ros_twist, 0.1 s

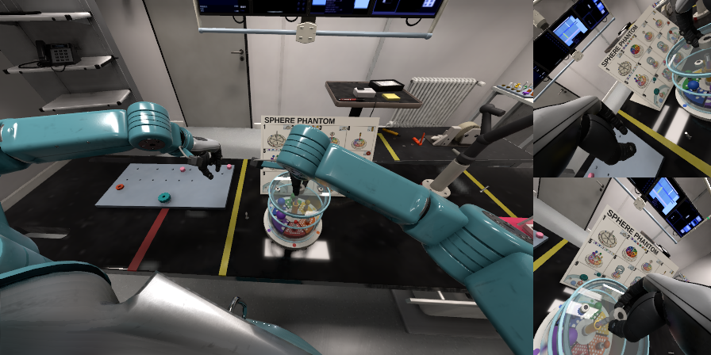R 441 78 192, 0 -1 -100, 100 -3 0, 19, tips 15 30 124, 21 63 126, 4 64 125. L 396 325 199, 0 0 -100, -100 1 0, 9, tips 16 -30 124, 15 -64 126, 7 -43 74. Base. Head 23 45. Camera 104 32 560, 65 27 -71, 39 -92 0

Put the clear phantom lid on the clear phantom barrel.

right_twist: {linear: {x: 0.000, y: 0.000, z: 0.000}, angular: {x: 0.00, y: 0.00, z: 0.00}}
right_gripper: {position: 0.004}
right_thumb: {thumb_x: 0.000, thumb_y: 0.000, thumb_z: 0.000}
right_index: {index_x: 0.000, index_y: 0.000, index_z: 0.000}
right_middle: {middle_x: 0.000, middle_y: 0.000, middle_z: 0.000}
left_twist: {linear: {x: 0.000, y: 0.000, z: 0.000}, angular: {x: 0.00, y: 0.00, z: 0.00}}
left_gripper: {position: 0.009}
left_thumb: {thumb_x: 0.000, thumb_y: 0.000, thumb_z: 0.000}
left_index: {index_x: 0.000, index_y: 0.000, index_z: 0.000}
left_middle: {middle_x: 0.000, middle_y: 0.000, middle_z: 0.000}
cmd_vel: {linear: {x: 0.000, y: 0.000}, angular: {z: 0.00}}
head: {pan: 0.00, tilt: 0.00}
